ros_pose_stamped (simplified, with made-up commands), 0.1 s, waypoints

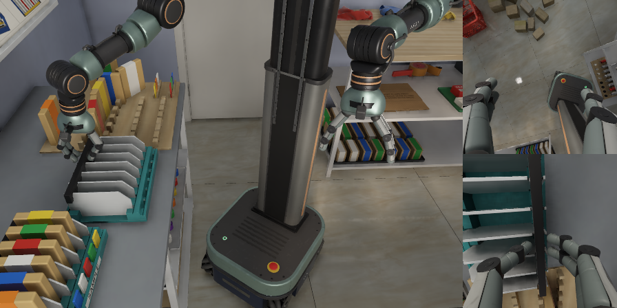R 510 -322 106, 7 -9 -99, 61 -79 12, 23, tips 0 -21 145, 12 20 147, -12 19 146. L 204 308 221, 16 16 -98, 21 -97 -12, 126, tips 0 75 145, 12 -74 147, -12 -74 147. Base. Camera 881 442 741, -62 -44 -65, -58 82 0
right_pose: {position: {x: 0.5098, y: -0.3220, z: 0.1064}, orientation: {x: 0.945, y: 0.322, z: 0.020, w: 0.054}}
right_gripper: {position: 0.0235}
right_thumb: {thumb_x: 0.0000, thumb_y: -0.0209, thumb_z: 0.1454}
right_index: {index_x: 0.0115, index_y: 0.0198, index_z: 0.1467}
right_middle: {middle_x: -0.0115, middle_y: 0.0195, middle_z: 0.1465}
left_pose: {position: {x: 0.2039, y: 0.3084, z: 0.2213}, orientation: {x: -0.989, y: -0.101, z: -0.086, w: 0.070}}
left_gripper: {position: 0.1261}
left_thumb: {thumb_x: 0.0000, thumb_y: 0.0751, thumb_z: 0.1454}
left_index: {index_x: 0.0115, index_y: -0.0741, index_z: 0.1465}
left_middle: {middle_x: -0.0115, middle_y: -0.0741, middle_z: 0.1465}
base: {forward: 0.0000, left: 0.0000, turn_left: 0.000}

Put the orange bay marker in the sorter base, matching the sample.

right_pose: {position: {x: 0.5090, y: -0.3232, z: 0.1244}, orientation: {x: 0.943, y: 0.327, z: 0.019, w: 0.059}}
right_gripper: {position: 0.0232}
right_thumb: {thumb_x: 0.0000, thumb_y: -0.0211, thumb_z: 0.1453}
right_index: {index_x: 0.0115, index_y: 0.0201, index_z: 0.1467}
right_middle: {middle_x: -0.0115, middle_y: 0.0188, middle_z: 0.1464}
left_pose: {position: {x: 0.2031, y: 0.3080, z: 0.2216}, orientation: {x: -0.989, y: -0.101, z: -0.087, w: 0.071}}
base: {forward: 0.0001, left: 0.0002, turn_left: 0.001}
